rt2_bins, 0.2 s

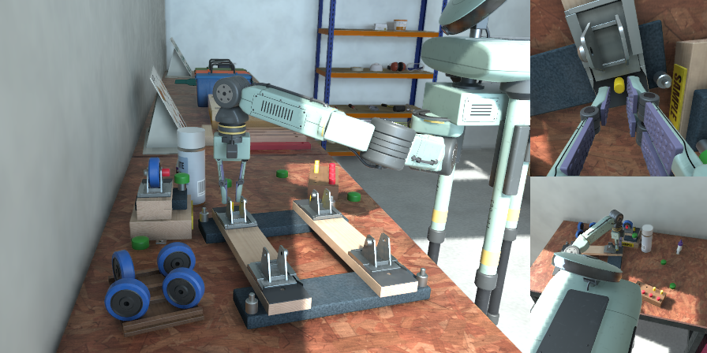R 773 86 93, 0 0 -100, 100 -8 0, 19. Base. Camera 865 1224 513, -14 -94 -31, -99 14 3

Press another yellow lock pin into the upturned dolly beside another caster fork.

0 121 121 154 128 128 128 201 128 128 128
